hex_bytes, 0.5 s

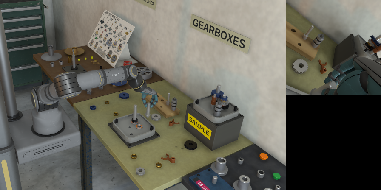R 79 814 1284, 0 100 1, 97 -1 25, 9, tips 14 28 105, 21 49 106, 6 50 105. Base. Camera 947, 3 51 86, 100 -6 0

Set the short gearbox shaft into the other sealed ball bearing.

71866A8A58017FC85EFFF800800800800800800800800800800800800
